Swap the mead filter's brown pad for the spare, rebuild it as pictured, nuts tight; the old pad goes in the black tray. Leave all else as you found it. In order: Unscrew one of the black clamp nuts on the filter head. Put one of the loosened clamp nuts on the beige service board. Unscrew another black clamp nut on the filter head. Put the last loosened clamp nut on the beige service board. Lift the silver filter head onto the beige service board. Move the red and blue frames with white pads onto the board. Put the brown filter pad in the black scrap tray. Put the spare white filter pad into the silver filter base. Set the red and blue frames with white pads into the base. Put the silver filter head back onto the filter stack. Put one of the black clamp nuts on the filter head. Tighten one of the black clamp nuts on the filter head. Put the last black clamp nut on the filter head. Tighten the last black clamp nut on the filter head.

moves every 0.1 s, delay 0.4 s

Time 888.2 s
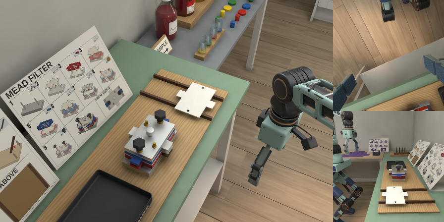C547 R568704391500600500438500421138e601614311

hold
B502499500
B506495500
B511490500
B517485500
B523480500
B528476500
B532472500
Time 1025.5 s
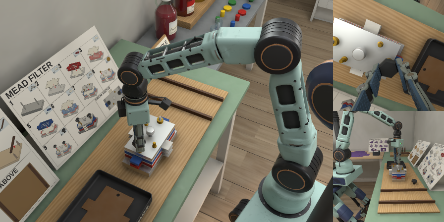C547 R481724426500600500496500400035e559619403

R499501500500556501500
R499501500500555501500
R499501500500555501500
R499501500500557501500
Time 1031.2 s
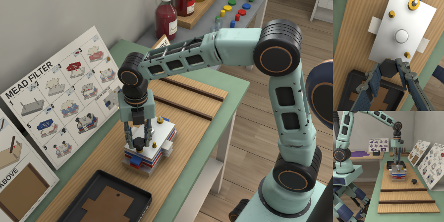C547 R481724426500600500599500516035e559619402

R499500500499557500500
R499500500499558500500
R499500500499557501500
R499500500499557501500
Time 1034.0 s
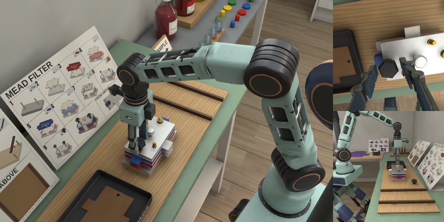C547 R481725426500600500538500593052e553620387

hold
R500500500500475500500
R500500500500450500500
R500500501501442500500
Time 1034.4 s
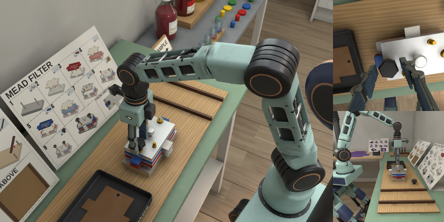C547 R481724426500600500538500593052e553620387

R500500500501441500500
R500500500500441500500
R500500500500442500500
R500500500500443500500
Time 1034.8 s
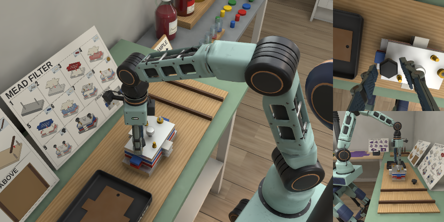C547 R481724426500600500480500598052e554620389

R501500500500441500500
R500500500500442500500
R500500500500442500500
R500500500500442500500
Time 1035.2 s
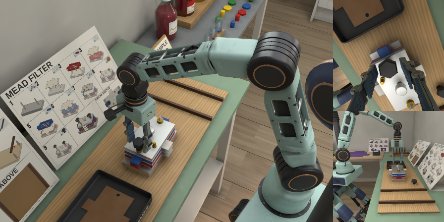C547 R481725426500600500411500545052e555619392

R500500500500441500500
R500500500501442500500
R500500500501442500500
R500500500500441500500
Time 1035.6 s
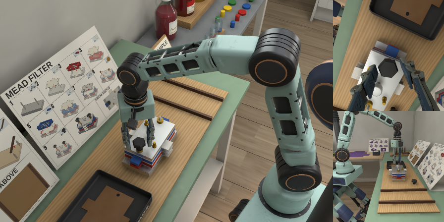C547 R481725426500600500409500458052e556619395

R500500500500441500500
R500500500500442500500
R500500500500442500500
R500500501500442500500
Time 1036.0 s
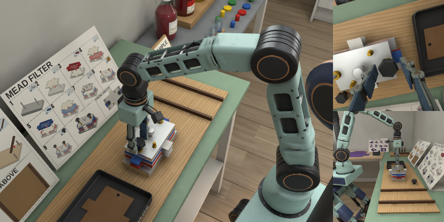C547 R481725426500600500476500403052e557619397

R500500500500442500500
R500500500501441500500
R500500500501441500500
R500500500500441500500
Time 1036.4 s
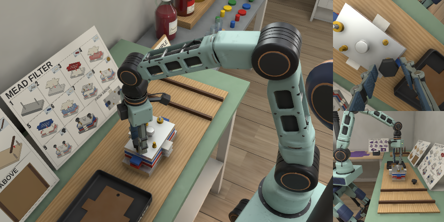C547 R481725426500600500560500420052e558619400

R500500500500446500460e500500501
R500500500500466500460
R500500499500489500460
R500500500500499500460
